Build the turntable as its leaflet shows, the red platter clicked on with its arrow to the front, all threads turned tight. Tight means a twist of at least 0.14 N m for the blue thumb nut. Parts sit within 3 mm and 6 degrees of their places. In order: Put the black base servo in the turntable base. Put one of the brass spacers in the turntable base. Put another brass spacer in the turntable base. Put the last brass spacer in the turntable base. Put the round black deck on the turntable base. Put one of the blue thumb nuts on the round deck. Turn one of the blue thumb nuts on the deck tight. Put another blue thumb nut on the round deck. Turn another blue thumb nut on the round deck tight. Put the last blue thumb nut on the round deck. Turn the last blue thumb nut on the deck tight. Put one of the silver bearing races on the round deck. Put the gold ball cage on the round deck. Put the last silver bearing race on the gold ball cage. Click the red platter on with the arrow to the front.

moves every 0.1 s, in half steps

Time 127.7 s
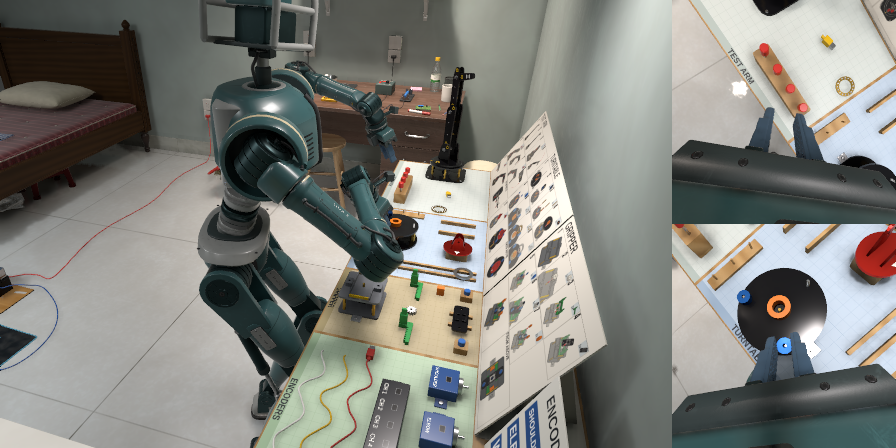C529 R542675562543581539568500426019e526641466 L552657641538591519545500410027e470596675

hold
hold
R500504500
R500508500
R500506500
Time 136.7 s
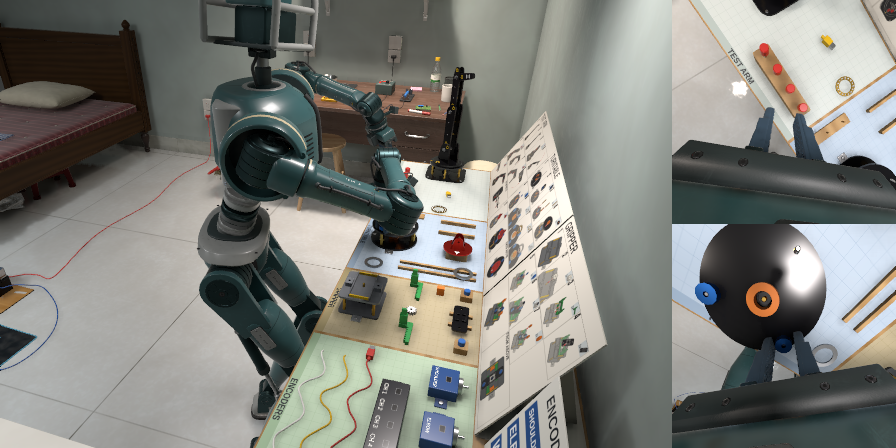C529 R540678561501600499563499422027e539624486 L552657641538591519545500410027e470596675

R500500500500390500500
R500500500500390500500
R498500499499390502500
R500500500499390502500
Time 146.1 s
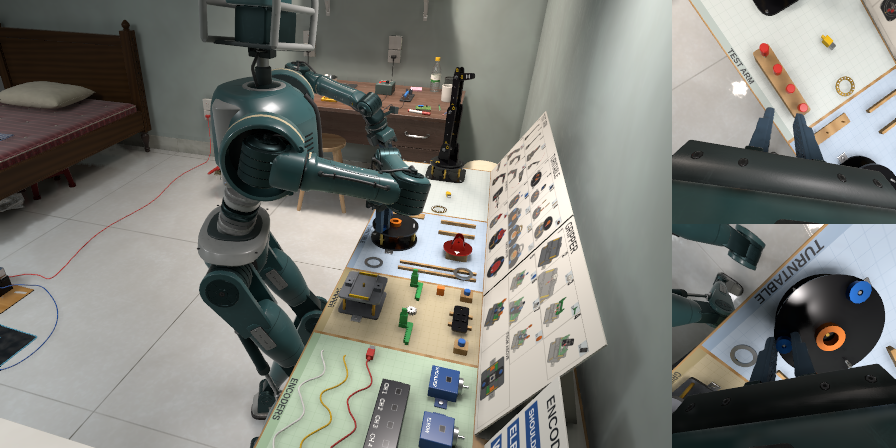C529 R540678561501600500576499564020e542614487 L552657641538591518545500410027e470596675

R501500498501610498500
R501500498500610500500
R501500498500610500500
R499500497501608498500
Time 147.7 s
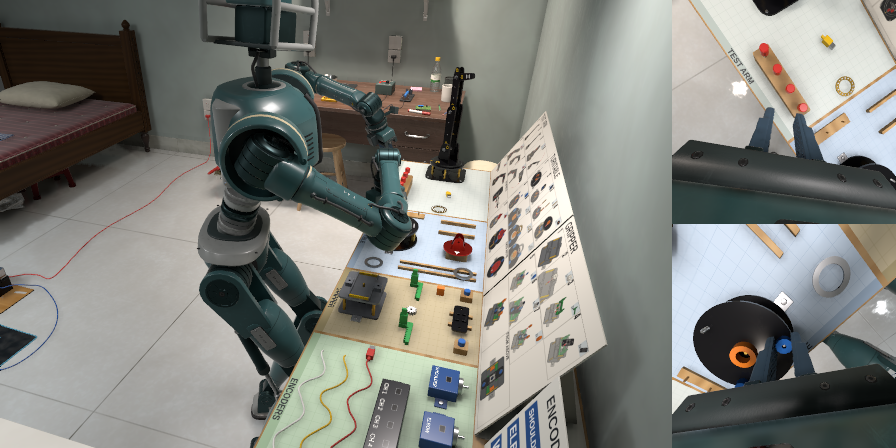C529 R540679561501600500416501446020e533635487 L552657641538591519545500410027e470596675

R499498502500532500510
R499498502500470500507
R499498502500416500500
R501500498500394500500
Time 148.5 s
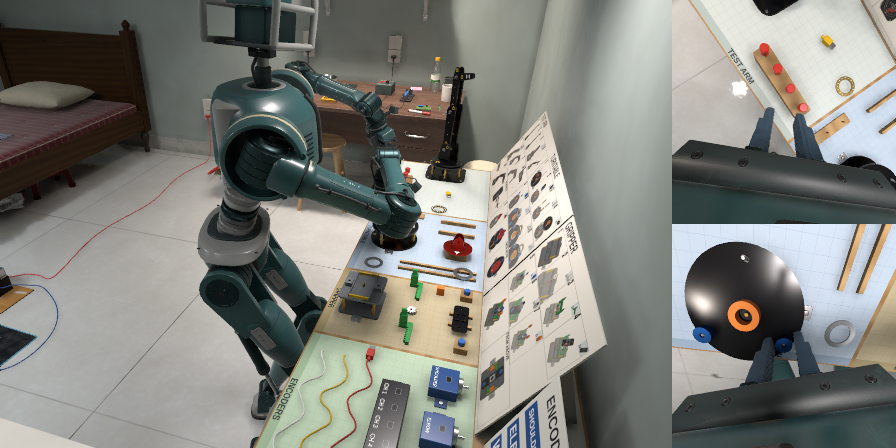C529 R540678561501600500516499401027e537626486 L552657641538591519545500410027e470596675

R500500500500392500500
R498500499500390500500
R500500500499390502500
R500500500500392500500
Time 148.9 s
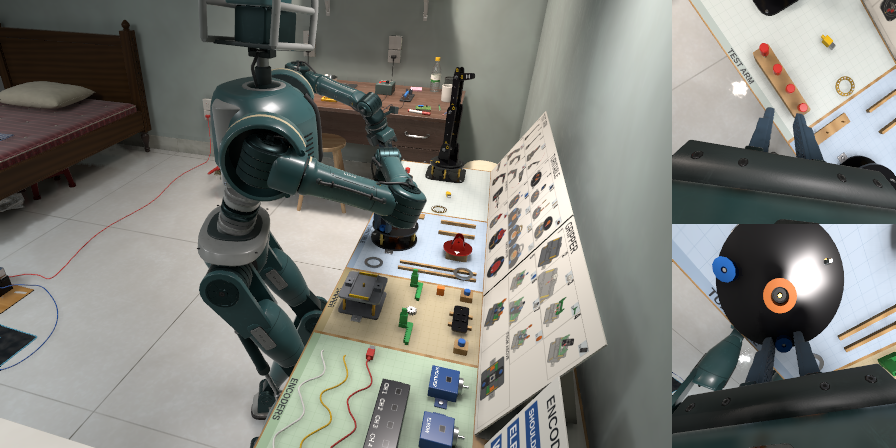C529 R540678561501600499584499446027e540621486 L552657641538591519545500410027e470596675

R500500500500392500500e505486499
R501500498499392502500
R500500500499392502500
R500500500500390500500
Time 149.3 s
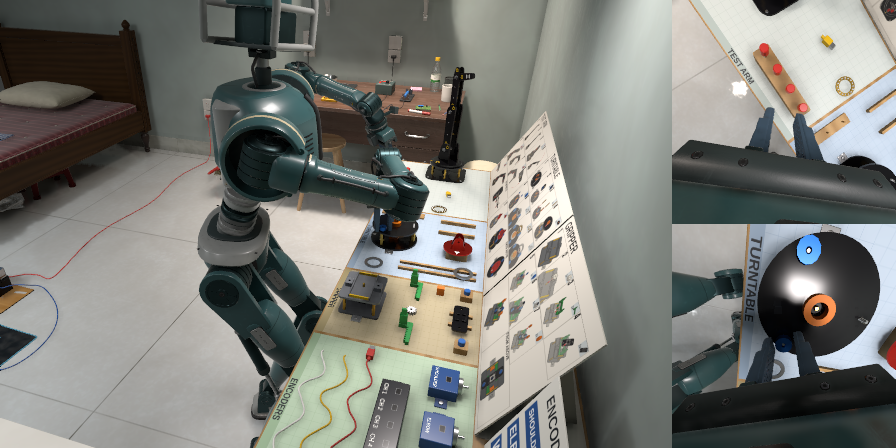C529 R540678561501600500597499525027e541617486 L552657641538591519545500410027e470596675

R498500499500390500500
R500500500500392500500
R500500500499392502500
R500500500499390502500
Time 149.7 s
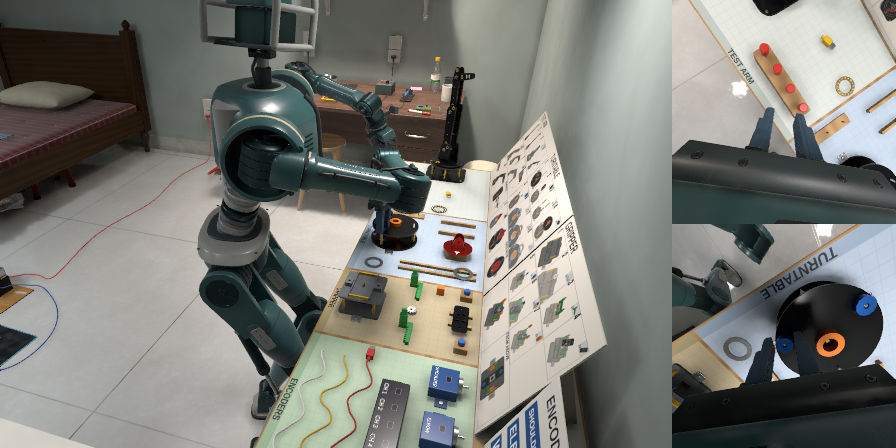C529 R540678561501600500547500588027e542612487 L552657641538591519545500410027e470596675

R500500500500390500500
R500500500500390500500
R500500500499392502500
R500500500499390502500
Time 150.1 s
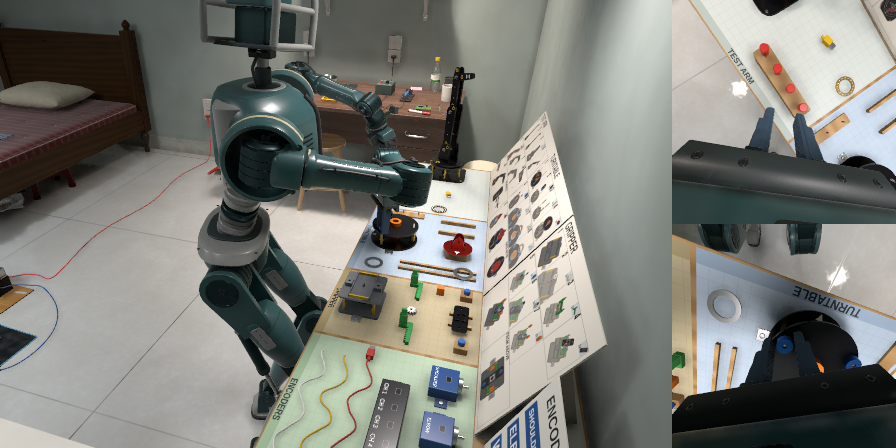C529 R540678561501600500466501594027e543609487 L552657641538591519545500410027e470596675

R500498500500390500500
R500500500500390500500
R500500500499396502483
R500500500499426502500
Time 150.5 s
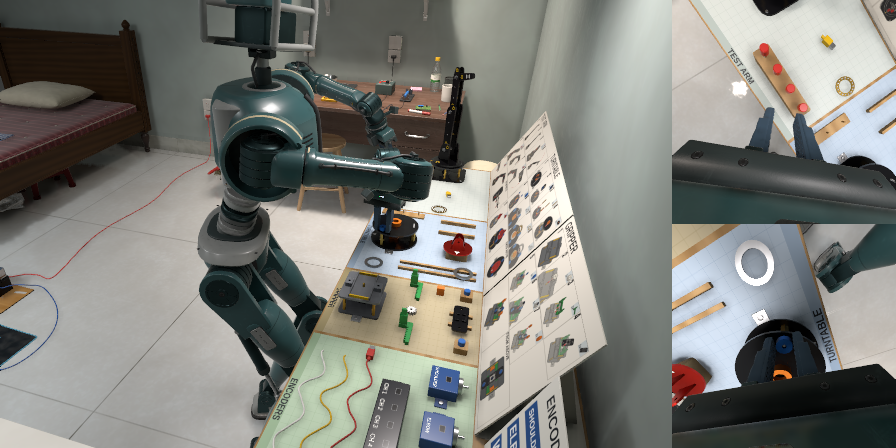C529 R540678561501600500410501543021e543606488 L552657641538591519545500410027e470596675

R500500500500462500500
R500500500500484500500
hold
hold
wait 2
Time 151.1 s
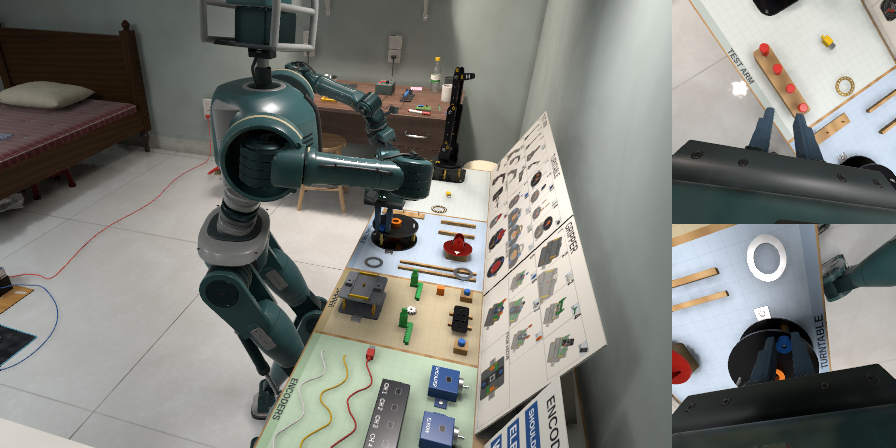C529 R540678561501600500405501532020e543605488 L552657641538591519545500410027e470596675

R500500500501546498500
R500500500501594498500
R500500500500608500500
R500500500500610500500
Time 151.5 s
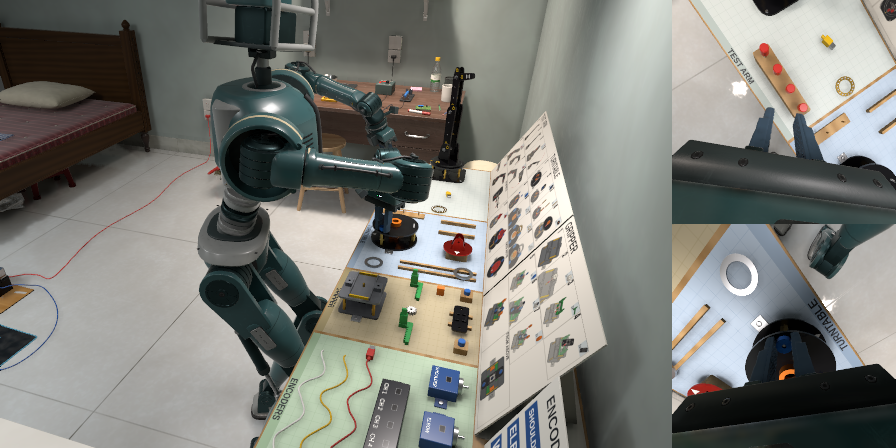C529 R540678561501600500436501577020e543607488 L552657641538591519545500410027e470596675

R501500498500608500500
R501500498500608500500
R501500498500610500500e496522495
R501500498501610498500
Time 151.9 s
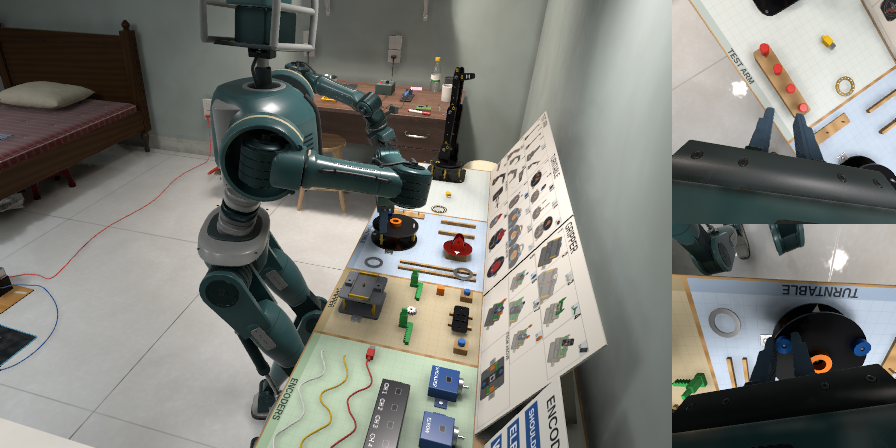C529 R540678561501600500514500599020e542611487 L552657641538591518545500410027e470596675

R501500498499610497500
R501500498500610500500
R501500498500610500500
R501500498500610500500
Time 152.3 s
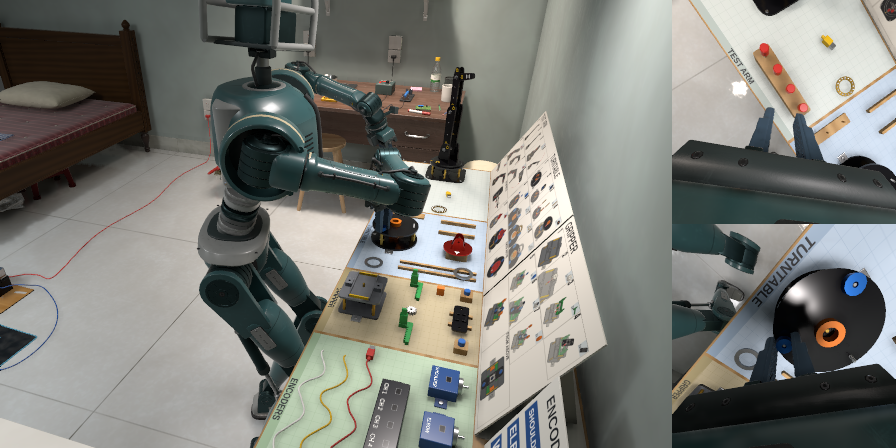C529 R540678561501600500583499556020e542614487 L552657641538591518545500410027e470596675

R501500498500610500500
R501500498500608500500
R499500497500608500500
R499500497500610500500
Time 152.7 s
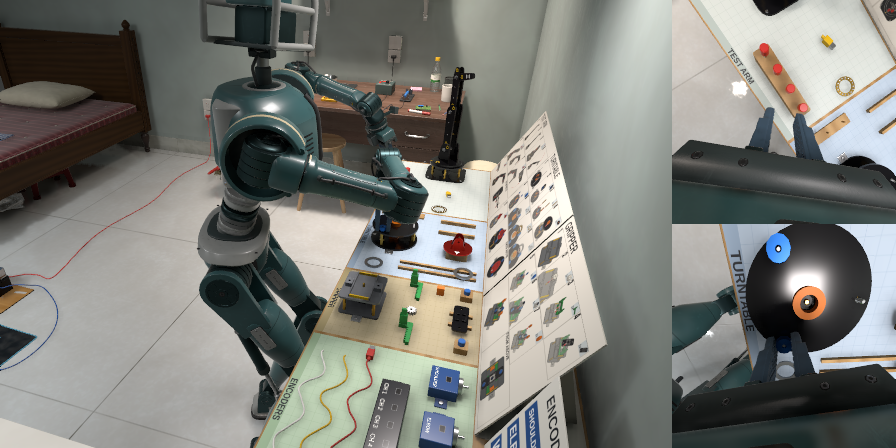C529 R540678561501600500597499477020e540618486 L552657641538591518545500410027e470596675

R499498497500610500500
R499498497500610500500
R499498497500608500500
R498498499500608500500
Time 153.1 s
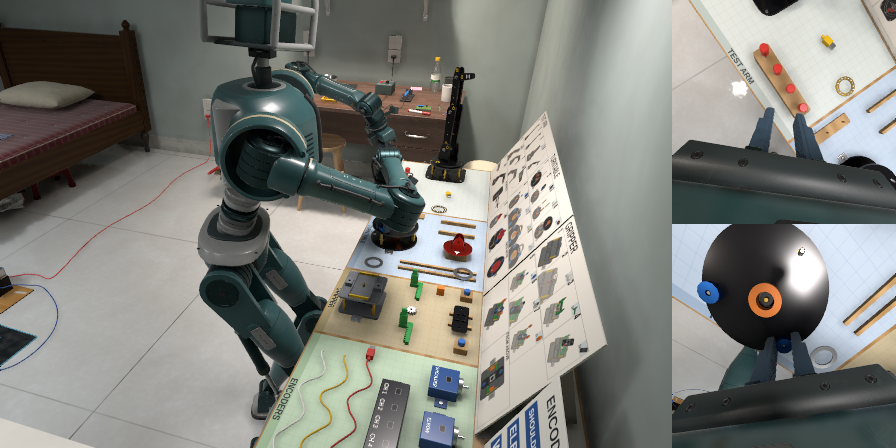C529 R541678561501600500548500412020e539623486 L552657641538591518545500410027e470596675

R498498499500610500500e487530502
R498498499500610500500
R498498499500610500500
R497498501500608500500
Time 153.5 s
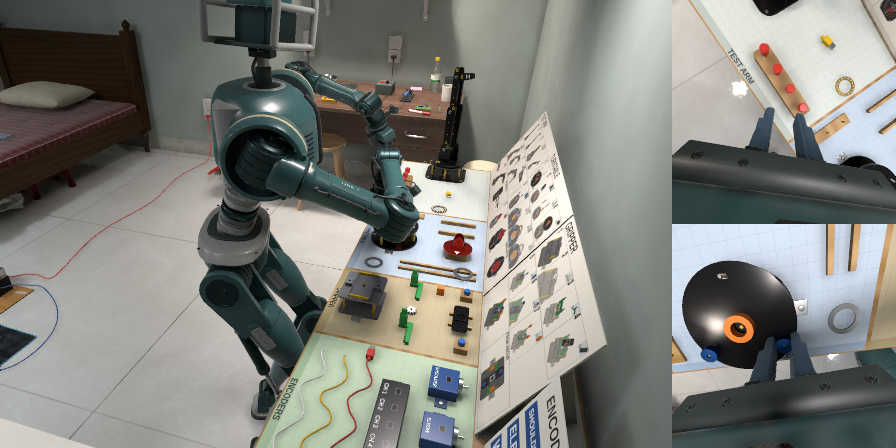C529 R541679561501600500467500406020e536630486 L552657641538591518545500410027e470596675

R499498502500608500500
R499498502500602500500
R499498502500572500500
R499498502500532500510
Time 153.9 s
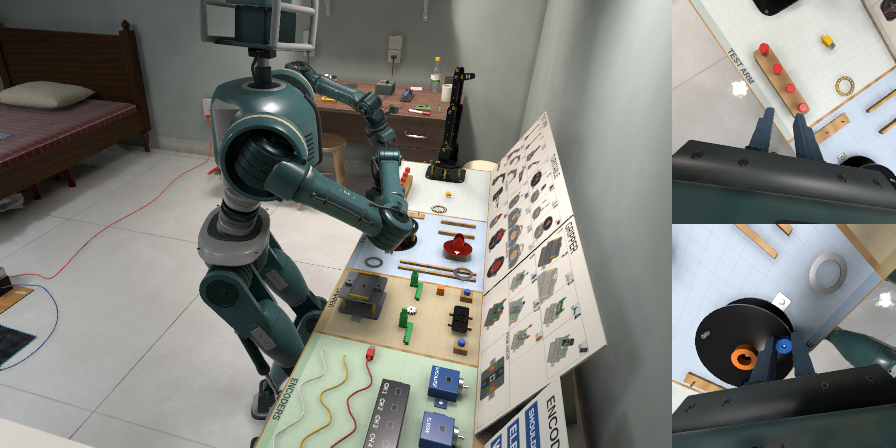C529 R540679561501600500413500450020e533635487 L552657641538591519545500410027e470596675

R499498502500470500507
R500500500500416500500
R501500498500394500500
R500500500500390500500
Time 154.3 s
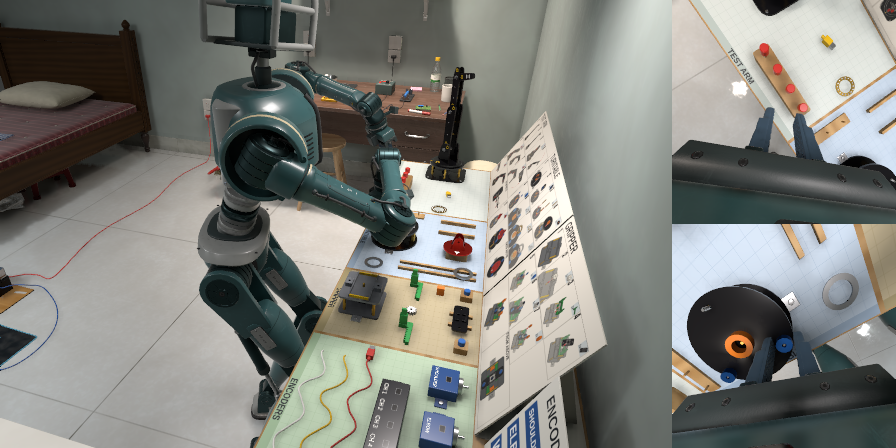C529 R540678561501600500446500416027e535631486 L552657641538591519545500410027e470596675

R500500500500390500500
R500500500500390500500
R498500499499392502500
R500500500499392502500
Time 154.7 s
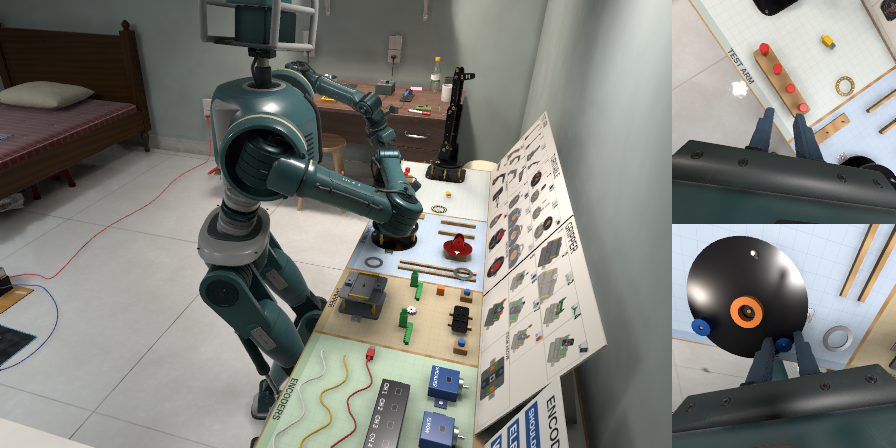C529 R540678561501600500526499403027e538624486 L552657641538591519545500410027e470596675

R500500500500390500500
R500500500500390500500
R500500500500390500500
R500500500500392500500
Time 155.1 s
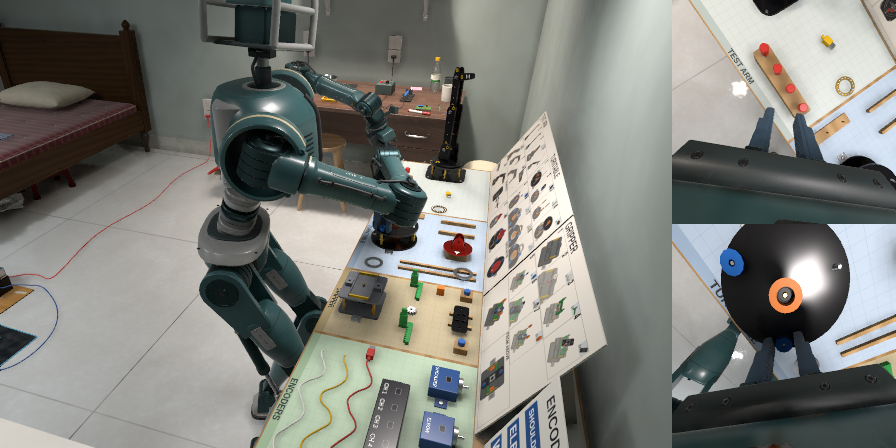C529 R540678561501600500589499454027e540619486 L552657641538591519545500410027e470596675

R500500500500390500500e504486500
R500498500499392502500
R498500499499390502500
R500500500500390500500
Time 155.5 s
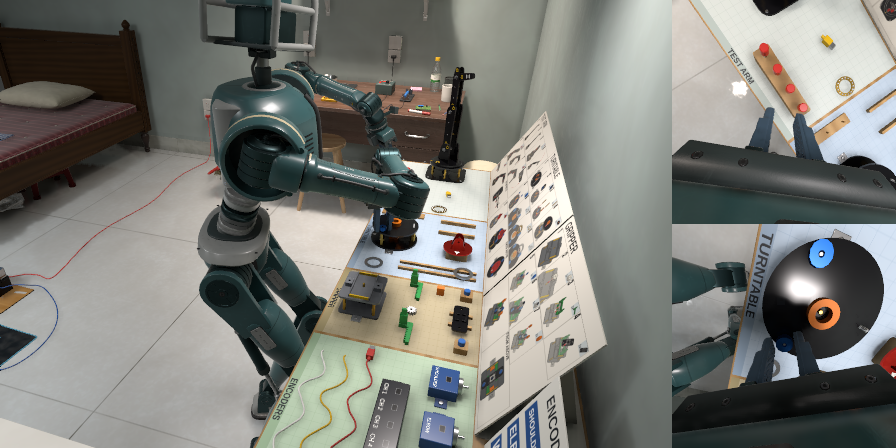C529 R540678561501600500593499536027e541615486 L552657641538591519545500410027e470596675

R500500500500392500500
R500500500499390502500
R500500500499390502500
R501500498500392500500
